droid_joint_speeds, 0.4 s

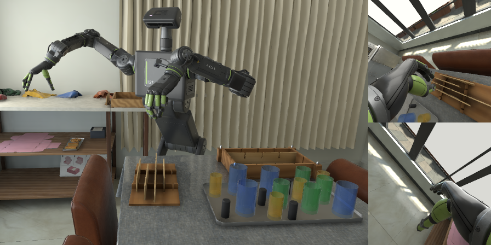R joints 31 119 -37 119 77 -55 63, 356 -525 1007, 0 0 -100, 78 -63 0, 96, tips 15 -12 123, 21 106 124, 4 106 125, -13 107 122, -28 104 102. L joints 77 49 -60 97 67 -76 26, 567 224 1002, 2 0 -100, -95 30 -2, 12, tips 15 -33 124, 24 -61 125, 6 -60 125, -10 -40 66, -22 -39 60. Torso joints 375. Base. Camera 1454 669 1219, -91 -35 -24, -37 93 4

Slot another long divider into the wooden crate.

[0.00, 0.00, 0.00, 0.00, 0.00, 0.00, 0.00, 0.00, 0.000, 0.000, 0.000, 0.000, 0.000, 0.000, 0.000, 0.000, 0.000, 0.000, 0.000, 0.000, 0.000, 0.000, 0.000, -0.44, 0.12, 0.08, -0.15, 0.46, 0.64, -1.15, 0.94, 0.000, -0.005, -0.003, 0.000, 0.004, -0.001, 0.000, 0.002, -0.003, -0.002, 0.000, -0.001, 0.002, 0.000, -0.001, 0.000, 0.000, 0.000, 0.000]
